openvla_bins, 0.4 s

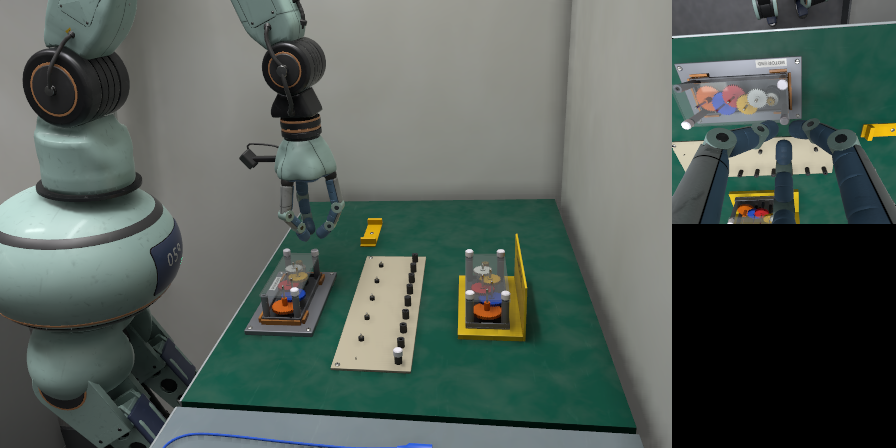R -38 8 979, 8 92 38, 69 -33 64, 13, tips 0 -15 146, 13 7 147, -13 7 146. Base. Camera 475, -8 -92 -38

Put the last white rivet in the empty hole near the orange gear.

130 127 122 128 128 128 38 128 124 128 132 130 128 124 130 128 128 128 128
